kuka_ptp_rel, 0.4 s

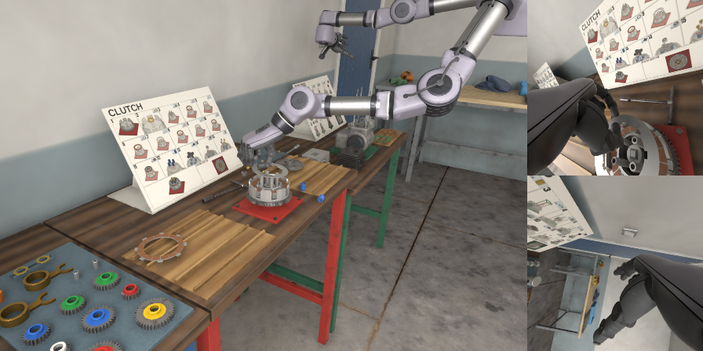R joints 71 -4 17 104 97 -152, 643 -365 338, -59 -67 -45, 68 -71 16, 96, tips 15 -12 123, 26 105 124, 5 106 125, -16 106 122, -40 102 103. L joints 12 35 68 14 -46 32, 521 614 111, 7 4 -100, -82 -57 -8, 3, tips 15 -32 109, 22 -56 110, 5 -45 63, -12 -43 56, -28 -41 50. Torso joints 599. Base. Camera 16 1377 492, 48 -78 -40, -85 -53 2

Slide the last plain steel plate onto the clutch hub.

R: PTP_REL {A1 -0.09, A2 -0.01, A3 0.21, A4 -0.01, A5 0.03, A6 -0.10}
L: PTP_REL {A1 0.17, A2 -0.65, A3 -1.65, A4 -0.82, A5 1.95, A6 0.00}
L: GRIP(0.0)
